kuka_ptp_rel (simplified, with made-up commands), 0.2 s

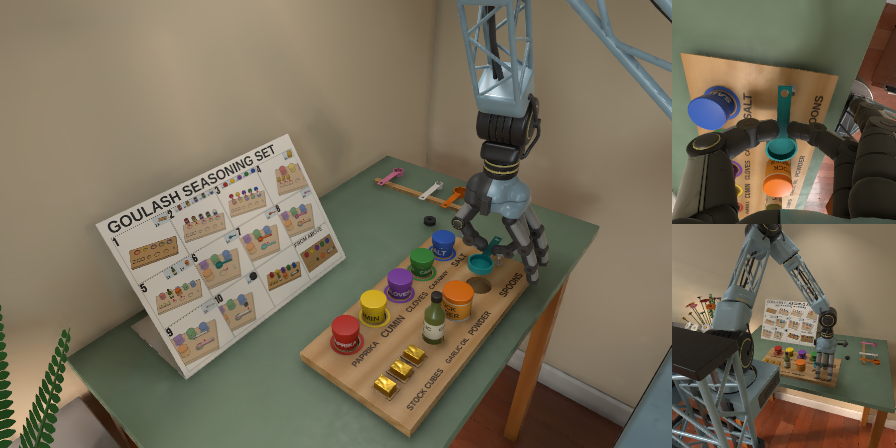R joints -13 46 -43 128 61 33 92, 510 -205 78, -3 -1 -100, -99 -17 3, 8, tips 0 -18 158, 30 94 176, 0 14 161, -30 95 176. Torso joints 645. Camera 166 518 686, 60 -55 -58, -70 -72 -5

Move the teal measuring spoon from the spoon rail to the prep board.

PTP_REL {A1 0.32, A2 0.75, A3 1.09, A4 1.01, A5 2.64, A6 -1.16, A7 1.55}
GRIP(0.0)
